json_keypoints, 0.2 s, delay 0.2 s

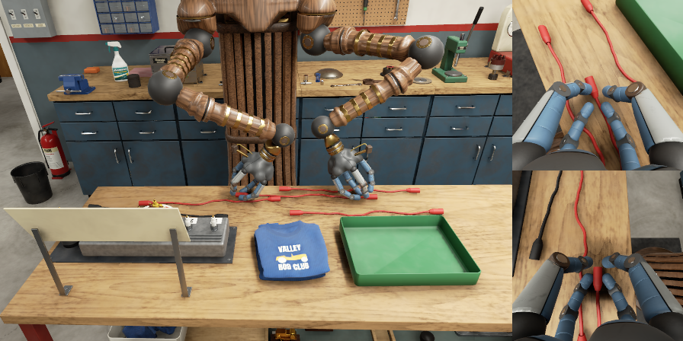R 527 -73 27, -1 -59 -81, -70 58 -42, 32, tips 0 -26 179, 25 0 179, 0 26 178, -26 0 179. L 547 382 27, 28 52 -81, 89 17 42, 30, tips 0 26 179, 29 2 181, 0 -24 179, -22 0 178. Base. Camera 1666 50 787, -86 -4 -51, -3 100 -3
{"right": {"points": [527.5, -2.5, 124.1, 544.8, -88.1, 37.8, 508.5, -57.8, 16.2], "thumb": [0.0, -25.6, 178.8], "index": [25.1, -0.1, 178.8], "middle": [0.4, 26.0, 178.3], "ring": [-25.6, 0.0, 178.9]}, "left": {"points": [514.1, 319.9, 124.4, 570.0, 386.5, 37.9, 524.9, 377.9, 16.9], "thumb": [0.0, 26.0, 179.2], "index": [29.5, 1.6, 180.7], "middle": [0.1, -24.0, 178.5], "ring": [-22.2, 0.4, 178.2]}, "base": [0.0, 0.0, 0.000]}

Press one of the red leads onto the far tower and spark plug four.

{"right": {"points": [527.8, -2.4, 123.2, 544.8, -88.1, 37.0, 508.5, -58.0, 15.4], "thumb": [0.0, -26.1, 179.3], "index": [25.5, 0.0, 178.9], "middle": [-0.3, 25.7, 178.3], "ring": [-28.9, 2.9, 180.4]}, "left": {"points": [513.6, 319.0, 129.4, 569.8, 385.6, 43.1, 524.1, 376.9, 21.7], "thumb": [0.0, 25.9, 178.3], "index": [29.2, 1.6, 180.6], "middle": [0.4, -24.4, 178.5], "ring": [-24.6, -0.4, 179.3]}, "base": [0.0, 0.2, 0.000]}
